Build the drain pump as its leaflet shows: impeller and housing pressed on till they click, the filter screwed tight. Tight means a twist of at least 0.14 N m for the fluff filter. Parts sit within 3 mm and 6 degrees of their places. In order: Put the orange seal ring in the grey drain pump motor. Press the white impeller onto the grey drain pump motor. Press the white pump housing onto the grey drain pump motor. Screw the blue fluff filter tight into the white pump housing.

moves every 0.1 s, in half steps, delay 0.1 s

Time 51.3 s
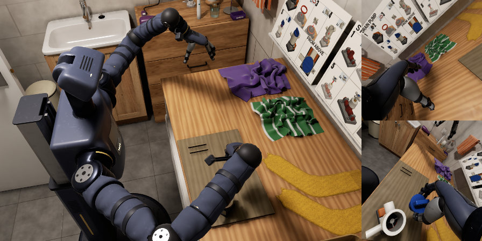C546 R529719400501600501486500599050t514513624i524578625m505578625r490542556l478541551e481682321 L507693524500600500401500485096t515512623i521394624m504394625r487393622l472396602e435691566

R467474424499466502500
R479502450499478502500
R490530478499490502500
R499532494
R500520500
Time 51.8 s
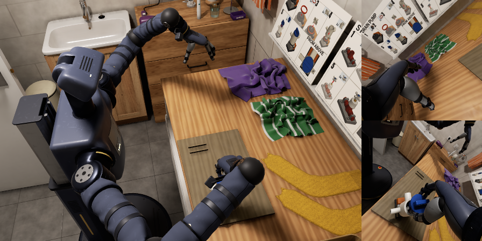C546 R524720389500600501469500595050t514513624i524578625m505578625r490543556l478542551e477685316 L507693524500600500401500485096t515512623i521394624m504394625r487393622l472396602e435691566

R500508500
hold
hold
hold
R502516501e500498500
R503532502499500502500
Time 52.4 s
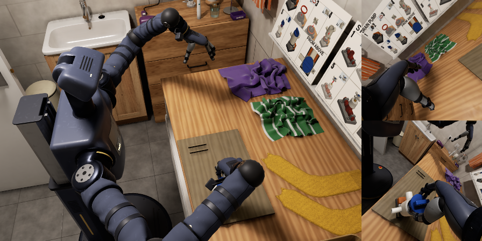C546 R524721389500600500469500595050t514513624i524578625m505578625r490543556l478542551e477685316 L507693524500600500401500485096t515512623i521394624m504394625r487393622l472396602e435691566

R502534501
R500526500
R500518500
R500514500
hold
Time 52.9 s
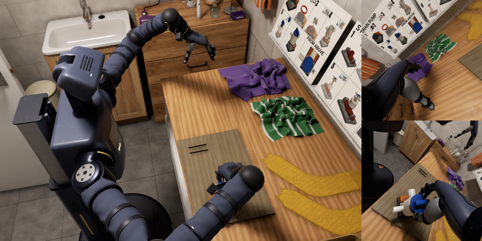C546 R525728389499600500469500595050t514513624i524579625m505578625r490543556l478542551e477687316 L507693524500600500401500485096t515512623i521394624m504394625r487393622l472396602e435691566

hold
hold
R500504500500524500500
R498504499500552500500
R499506497498578499500
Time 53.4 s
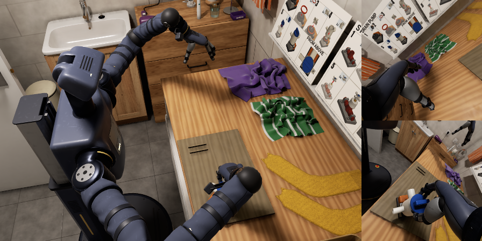C546 R525728389500600500481500598050t514513624i524578625m505577625r490543556l478542551e476688315 L507693524500600500401500485096t515512623i521394624m504394625r487393622l472396602e435691566

R499506497498596499500t504530493i498485497m501486496e441498459
R499504497500600500500
R499504497502594501500
R498506499500592500500
R498504499500592500500e489486495
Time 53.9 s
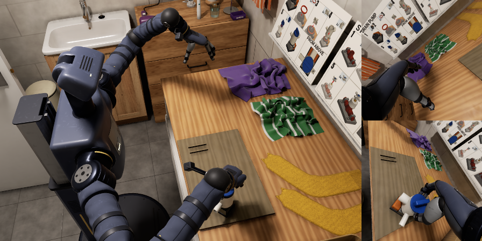C546 R525729388500600500559500581050t514513624i524578625m506578625r490543556l478542551e464687307 L507693524500600500401500485096t515512623i521394624m504394625r487393622l472396602e435691566

R498504499500592500500
R497504501500594500500
R499504502500598500500
R499504502499604502500e564456553
R499504502497608501500
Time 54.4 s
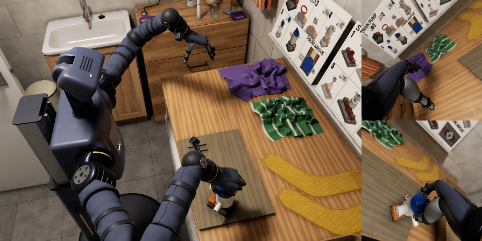C546 R525729388500600501600500498050t514513624i524578625m506578625r490543556l478542551e470680312 L507693523500600500401500485096t515512623i521394624m504394625r487393622l472396602e435691566

R499504502497610501500e576452582
R499504502500610500500
R499506502499608502500t505530494e559446595
R498506503499608502500e541420602
R499504502497610501500e528426599
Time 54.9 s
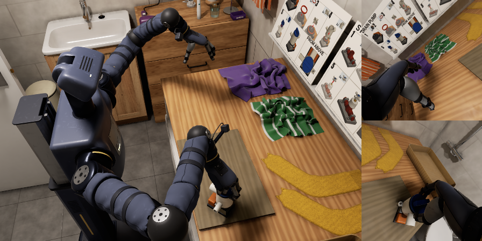C546 R524729388500600501554501416050t514513624i524578625m506578625r490543556l478542551e486665335 L507693523500600500401500485096t515512623i521394624m504394625r487393622l472396602e435691566

R501504503497608501500e522448586
R502504504499590502500e517472564
R502504501500568500500e508476547
R501504498500538500500
R502504501
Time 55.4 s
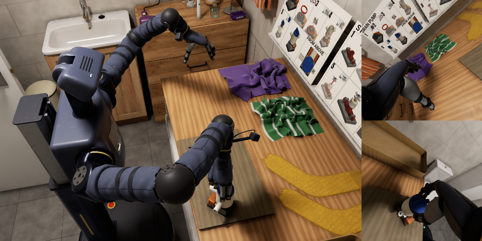C546 R524729388500600500487500401050t514513624i524578625m506578625r490543556l478542551e489657350 L507693524500600500401500485096t515512623i521394624m504394625r487393622l472396602e435691566

hold
hold
R504502500t502516498i498492499m500493499
R505500503497500501500t500501500i500500501m500499500
R503498502t500499500i500502500m500501500
R503498502500498500500t500497500i500502500m500502500
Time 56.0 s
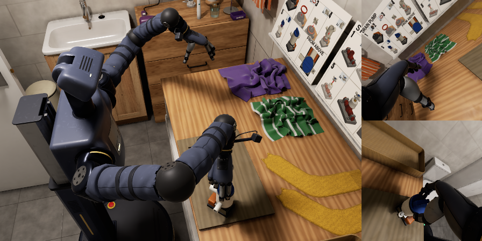C546 R524729388500600499486499401052t514512624i524579625m506579625r490543556l478542551e489657350 L507693524500600500401500485096t515512623i521394624m504394625r487393622l472396602e435691566

R503498499500476500500t501497500i500503500m500503500e491492495
R501500498500450500500t501493500i500507500m500507500r500499502l500499501
R498498499500420500500i500508500m501509500r500496504l500499504
R497498501500400500500t500497500i500505500m500506500r500499505l500499503e467494442
R498500499500392500500i500501500m500502500r500499503l501499505
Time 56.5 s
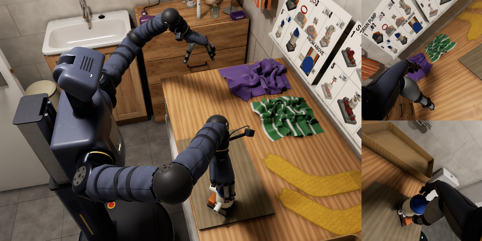C546 R525729389500600499530499405069t515505624i524589626m506588625r490541559l478540554e485655343 L507693524500600500401500485096t515512623i521394624m504394625r487393622l472396602e435691566

R498500499500390500500m500499500r500501504l500500503
R500500500500388500500l500500503e450550394
R500500500501388498500r500500503
R499500497501392498500
R499500497500394500500t500501500r500500502l501500501
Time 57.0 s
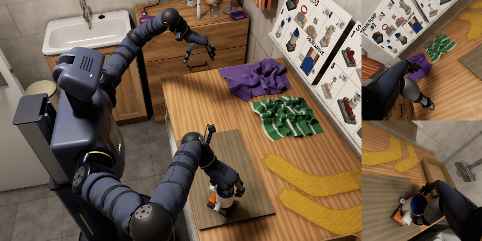C546 R524729389501600499597499475069t515505624i524589626m506588625r490541564l478540558e471668318 L507693524500600500401500485096t515512623i521394624m504394625r487393622l472396602e435691566

R501500498500400500500r500499502
R501500498502408501500e453548455
R501500498502412501500l500499501
R500500500502416501500
R501500498502418501500e499536490
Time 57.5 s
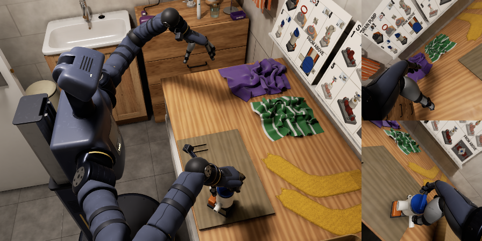C546 R524729389502600500581499558068t515505624i524589626m506588625r490540566l479539559e460680306 L507693524500600500401500485096t515512623i521394624m504394625r487393622l472396602e435691566

R503500499502416501500e518538502
R503502499502414501500e531540510
R502502501502408501500
R500500500502400501500
R500498500500392500500
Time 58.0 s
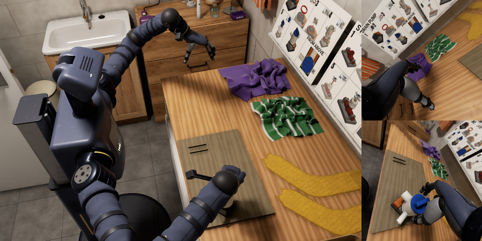C546 R525729388500600501515499599068t515505624i524588626m506588625r490540566l478539560e469687310 L507693524500600500401500485096t515512623i521394624m504394625r487393622l472396602e435691566

R499500502500388500500
R501502503500394500500
R502500501499412502500e559496560
R500500500497436501500
R498500499497466501500
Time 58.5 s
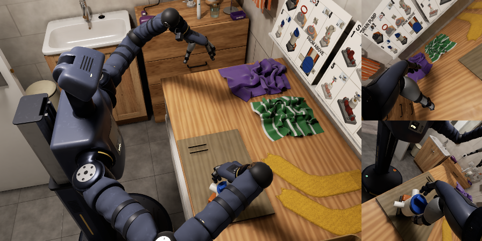C546 R525729389499600502436498577068t515505624i524588626m506588625r490540566l478539560e484687322 L507693524500600500401500485096t515512623i521394624m504394625r487393622l472396602e435691566

hold
hold
hold
hold
Rt500503500i500499500m500498500
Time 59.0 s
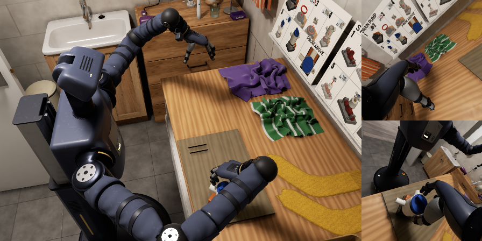C546 R524729389498600501426498567068t515505624i524588626m506588625r490540566l478539560e486687326 L507693524500600500401500485096t515512623i521394624m504394625r487393622l472396602e435691566

R500500500501500498500t500506500i500495500m500495500
Rm500495500
Rt500505500i500495500m500495500
Rt500504500i500495500m500495500
Rt500504500i500495500m500495500
Rt500499500i500495500m500499500
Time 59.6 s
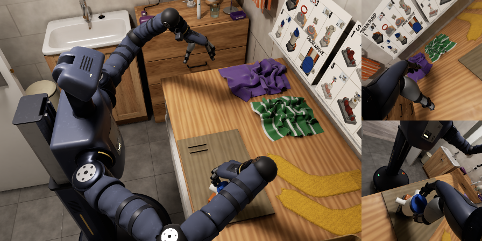C546 R525729389499600501425499567054t515512624i524581626m506581625r490540566l478539560e486687325 L507693524500600500401500485096t515512623i521394624m504394625r487393622l472396602e435691566

R500500500500504500500t500506500i499498500m500497500
R500502500500526500500t501518498i499493499m500492498r500500497l500500498
R500504500500552500500t502529495i499488498m500487497l501500497e466502463
R500506500500580500500t502530494i499487498m499487497r500500497
R498506499500600500500t503531494i499485498m499486497r500500497l501501497e431502437
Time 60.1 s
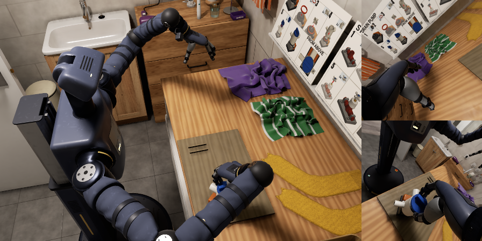C546 R525729389500600501453499588051t514514624i524579625m506579625r490540563l479539557e480687319 L507693524500600500401500485096t515512623i521394624m504394625r487393622l472396602e435691566

R498506499500610500500r500500497
R498506499502610501500t503530493r500500497l500500498
R500506500503602499500r500500497l500500498
R500506500501594498500e451498470
R500506500500590500500r500501497l500501498
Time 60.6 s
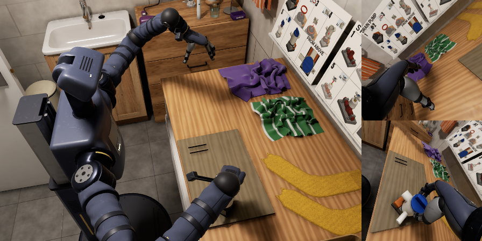C546 R524729388501600501544498590050t514514624i524579625m506579625r491540559l479540554e463688306 L507693524500600500401500485096t515512623i521394624m504394625r487393622l472396602e435691566

R500506500500588500500
R500506500500588500500
R500506500500590500500t504530494i498485498r499501499l500501499e516480512
R499506502500592500500
R501506503499598502500
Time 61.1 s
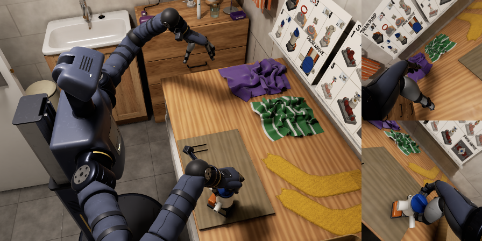C546 R524729388502600501593498537050t514514624i524580625m506579625r490541557l478541552e462685306 L507693524500600500401500485096t515512623i521394624m504394625r487393622l472396602e435691566

R502506501499606502500m500485496r500502499
R502506501497610501500
R501506503497612501500
R501506503497612501500e576456598
R501506503499612502500e556432604
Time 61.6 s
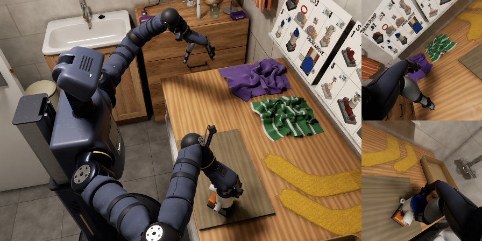C546 R524729389502600501577499436050t513514624i524579625m506579625r490543556l478542551e484674327 L507693524500600500401500485096t515512623i521394624m504394625r487393622l472396602e435691566

R501506503498614503500e536414606
R500506500498614503500t506530494e523424603
R500506500496602502500e518452581
R502506501499582502500e512468561
R502506501499554502500
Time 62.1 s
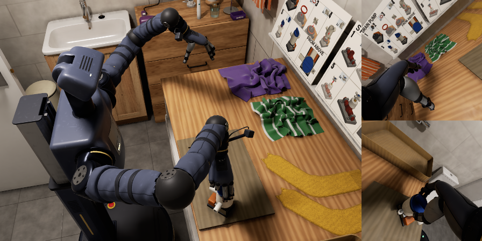C546 R524729389500600499495499400050t516514624i524580625m506579625r490543556l478542551e489658349 L507693524500600500401500485096t515512623i521394624m504394625r487393622l472396602e435691566

R503506499500526500500
R503506499t503530493m500486497
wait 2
R503502499t501515498i499492499m500493499
R503498499t501500500i500499500m500499500
R503496499t500499500i500501500m500501500
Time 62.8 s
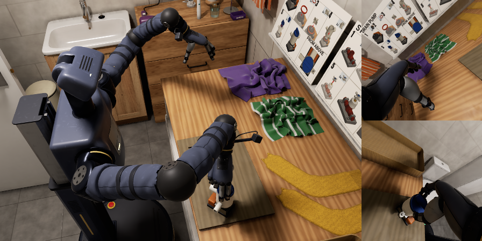C546 R524729389501600499484499401051t515513624i524580625m506580625r490543556l478542551e490657351 L507693524500600500401500485096t515512623i521394624m504394625r487393622l472396602e435691566

R502496501499496502500t500498500i500503500m500503500
R500496500500474500500t500497500i500504500m500504500
R500498500500448500500t500492500i500508500m500508500r500499502l500499502e484488483
R498500499500420500500t500493500i500505500r500497503l500499504
R498500499500400500500t500496500m501503500r500499505l500499503
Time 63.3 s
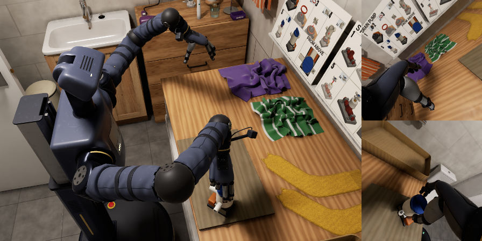C546 R525729389500600499519499402068t515505624i524588626m506588625r490542558l478541553e487655347 L507693524500600500401500485096t515512623i521394624m504394625r487393622l472396602e435691566

R498500499500390500500r500499503l501498503e459504426
R500498500500388500500t500501500r500500502l501498503
R498500499500388500500r500500502l501499503
R498500499500390500500r500500502e443568390
R498500499501392498500r500500502l500500502
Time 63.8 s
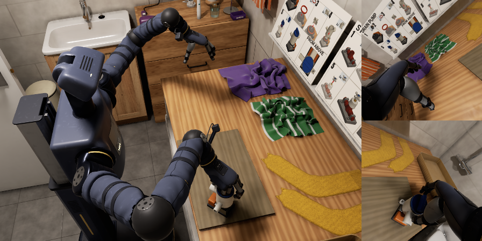C546 R524729389501600499589499455068t515505624i524588626m507588625r490541562l479539558e477659329 L507693524500600500401500485096t515512623i521394624m504394625r487393622l472396602e435691566

R501500498501394498500r500500502
R501500498501400498500r500500502
R501502498500408500500r500500502e451546454
R501502498502412501500
R501500498502414501500r500499501
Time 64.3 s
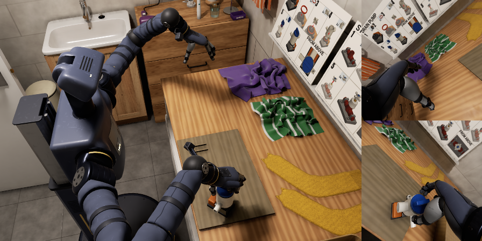C546 R524729389502600500590499544068t515505624i524588626m507588625r490541565l478539559e462677308 L507693524500600500401500485096t515512623i521394624m504394625r487393622l472396602e435691566

R501500498502416501500e499536490
R503500499502416501500e518538502
R503500499502414501500e531540510
R500500500500408500500
R500502500500400500500
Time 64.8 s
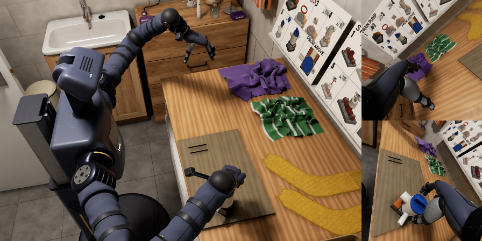C546 R524729388500600501524499597068t515505624i524588626m507588625r490540566l478539559e466687308 L507693524500600500401500485096t515512623i521394624m504394625r487393622l472396602e435691566

R501500503500392500500
R501500503500388500500
R502500501500392500500
R500500500500412500500e561492561
R500500500499436502500
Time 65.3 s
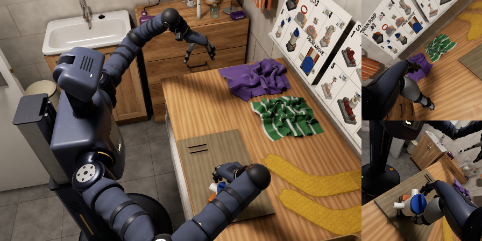C546 R525729389499600502436498577068t515505624i524588626m507588625r490540566l478539559e483687322 L507693524500600500401500485096t515512623i521394624m504394625r487393622l472396602e435691566

R498500499497468501500
R498502499498490499500
hold
hold
hold
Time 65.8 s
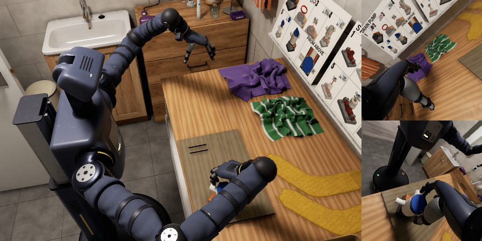C546 R524729389499600502426498567068t515505624i524588626m507588625r490540566l478539559e486687325 L507693524500600500401500485096t515512623i521394624m504394625r487393622l472396602e435691566

Rt500501500i500499500m500498500
R500498500499500502500t500505500i500496500m500495500
Ri500495500
Rt500505500i500495500m500495500
Rt500504500i500495500m500495500
Rt500504500i500495500m500495500
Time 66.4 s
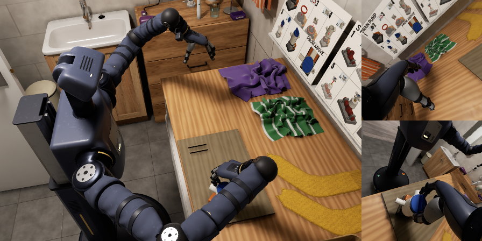C546 R524729389498600501426498567057t515510624i524582625m507582625r490540566l478539559e486686326 L507693524500600500401500485096t515512623i521394624m504394625r487393622l472396602e435691566

R500502500t500504500i500495500m500495500
R500502500500504500500t500504500i500498500m500498500
R501504498500526500500t501516498i499493499m499493498r500501498l501501498
R501506498500552500500t502527495i499488498m499488496r500500497
R499506497498580499500t502529494i499486498m499487496r500500497l501501497
R499506497498600499500t502530494i499484498m500485497r500500497e431500437
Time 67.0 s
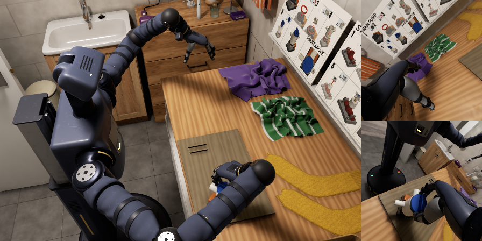C546 R525729389499600501445498584051t515513624i524579625m506579625r490540564l479539557e480688319 L507693524500600500401500485096t515512623i521394624m504394625r487393622l472396602e435691566

R499506497501610498500m500485497r500500497l500500498
R499506497501610498500r500500497l500500498
R499508497502604501500r500500497l500500498
R498508499502596501500
R498506499500590500500i497485497r500501497l500501498e467492482
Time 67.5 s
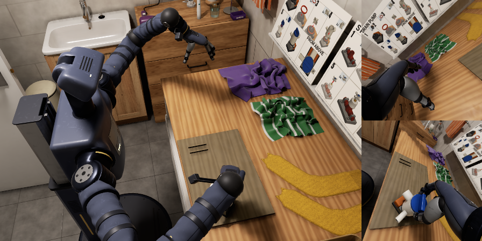C546 R525729389500600502537499593050t514514624i525579625m506579625r490540559l479540554e463688306 L507693524500600500401500485096t515512623i521394624m504394625r487393622l472396602e435691566

R500506500498588499500
R500506500500588500500
R498506499500590500500r499501499l500501499
R498508499499592502500
R500508500497598501500
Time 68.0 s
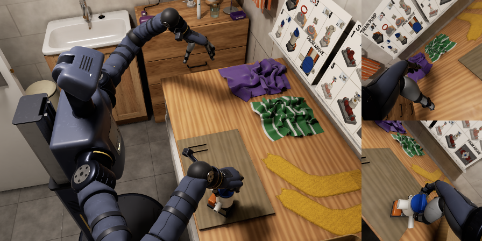C546 R524729389501600501593498538050t514514624i523579625m506579625r490541557l478541552e465684308 L507693524500600500401500485096t515512623i521394624m504394625r487393622l472396602e435691566

R500506500497606501500t504530494r500502499
R500506500500610500500e580456577
R500508500500612500500
R499506502497612501500e574454597
R499508502496612502500e557434606
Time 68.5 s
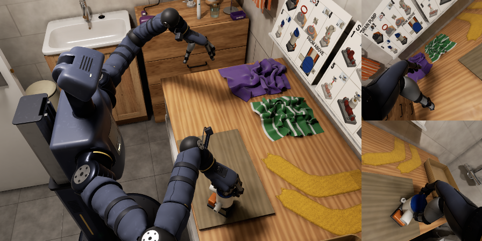C546 R524730388502600501583499445050t515513624i523579625m506578625r490543556l478542551e484674327 L507693524500600500401500485096t515512623i521394624m504394625r487393622l472396602e435691566

R499508502498612503500e536414609
R499506502499614502500e523422603
R500506500499604502500e518452581
R500506500499584502500e512470561
R502506501499554502500t502530494
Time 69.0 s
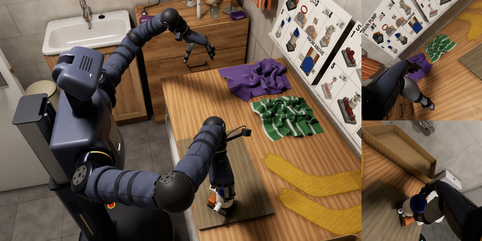C546 R524730388501600499509499400050t516514624i523579625m506578625r490543556l478542551e489659346 L507693524500600500401500485096t515512623i521394624m504394625r487393622l472396602e435691566

R500506500499524502500
R500506500
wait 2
R500502500t501515498i499492499m500492498
R500498500t500499500i500499500m500499500
R500496500t500499500i500501500m500501500
